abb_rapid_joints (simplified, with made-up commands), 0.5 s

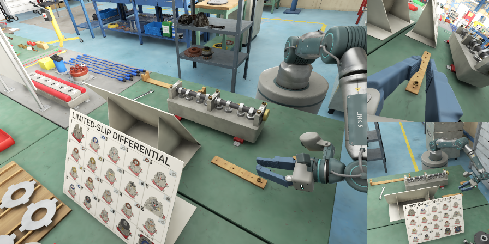R joints -24 61 67 -60 93 -53, 677 48 85, 3 -93 -36, -99 -7 10, 16. Torso joints 83. Base. Camera 1151 114 633, -61 -46 -64, -56 83 -7
MoveAbsJ [-23.6,60.7,66.7,-60.1,93.1,-53.4], v10, fine, tool0;
g_MoveTo 16.4;
Set_torso [82.7];
Set_base [0.0,0.0,0.0];

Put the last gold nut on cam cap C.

MoveAbsJ [-23.8,63.7,66.7,-60.4,91.2,-51.1], v80, fine, tool0;
Set_base [0.0,0.1,0.0];
